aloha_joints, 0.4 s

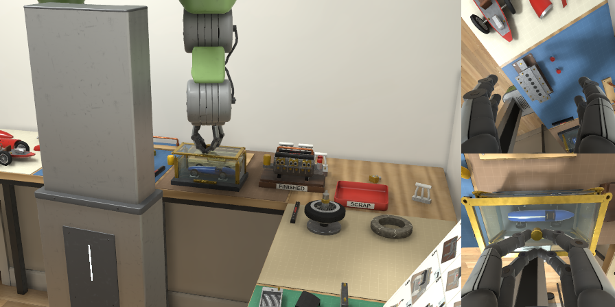R joints -22 -18 76 45 133 129 -119, 467 -38 125, 0 0 -100, 9 -100 0, 12, tips 18 -15 146, 18 13 146, -18 4 146, -18 -7 146. L joints 38 11 64 34 125 142 -119, 481 507 208, 0 0 -100, 90 -44 0, 126, tips 18 74 147, 18 -74 147, -18 -74 147, -18 74 147. Torso joints 778. Base. Camera -1172 -695 733, 89 31 -34, 33 -94 0
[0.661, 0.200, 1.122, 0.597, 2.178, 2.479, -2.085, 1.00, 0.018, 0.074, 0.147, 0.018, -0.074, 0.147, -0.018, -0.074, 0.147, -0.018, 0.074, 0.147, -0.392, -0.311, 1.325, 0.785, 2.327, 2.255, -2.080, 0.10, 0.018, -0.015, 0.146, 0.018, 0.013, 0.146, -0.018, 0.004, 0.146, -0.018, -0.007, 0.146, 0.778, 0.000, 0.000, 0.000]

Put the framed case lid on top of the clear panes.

[0.661, 0.200, 1.122, 0.597, 2.178, 2.479, -2.085, 1.00, 0.018, 0.074, 0.147, 0.018, -0.074, 0.147, -0.018, -0.074, 0.147, -0.018, 0.074, 0.147, -0.382, -0.280, 1.299, 0.770, 2.338, 2.237, -2.079, 0.00, 0.018, -0.001, 0.139, 0.018, -0.009, 0.135, -0.018, -0.018, 0.133, -0.018, 0.014, 0.134, 0.778, 0.000, 0.000, 0.000]
